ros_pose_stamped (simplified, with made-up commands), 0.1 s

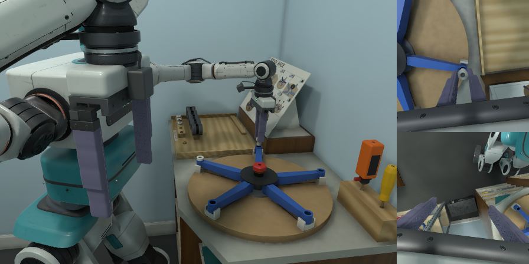R 300 -330 1122, 0 0 -100, 0 100 0, 128. L 485 401 889, 0 0 -100, -34 94 0, 23. Base. Camera 481 -667 1350, -20 90 -39, 98 22 0
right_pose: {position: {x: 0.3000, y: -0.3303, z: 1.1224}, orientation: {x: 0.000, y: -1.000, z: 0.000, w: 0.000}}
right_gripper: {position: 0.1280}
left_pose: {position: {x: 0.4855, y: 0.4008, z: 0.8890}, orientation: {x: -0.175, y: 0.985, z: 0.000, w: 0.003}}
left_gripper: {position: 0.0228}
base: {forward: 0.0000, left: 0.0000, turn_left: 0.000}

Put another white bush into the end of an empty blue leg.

left_pose: {position: {x: 0.4848, y: 0.4007, z: 0.8847}, orientation: {x: -0.174, y: 0.985, z: 0.001, w: -0.002}}
left_gripper: {position: 0.0002}
base: {forward: -0.0001, left: -0.0001, turn_left: 0.000}
